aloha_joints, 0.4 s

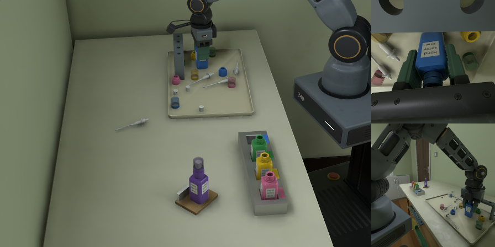R joints 43 32 98 0 50 -33, 410 -324 59, 0 0 -100, -17 -99 0, 38. Torso joints 408. Base. Camera 1086 1373 1082, -27 -76 -58, -93 36 -3
[0.746, 0.561, 1.715, -0.001, 0.868, -0.577, 0.40, 0.408, 0.000, 0.000, 0.000]

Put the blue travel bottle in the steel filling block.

[0.741, 0.532, 1.717, -0.002, 0.894, -0.571, 0.29, 0.408, 0.000, 0.000, 0.000]
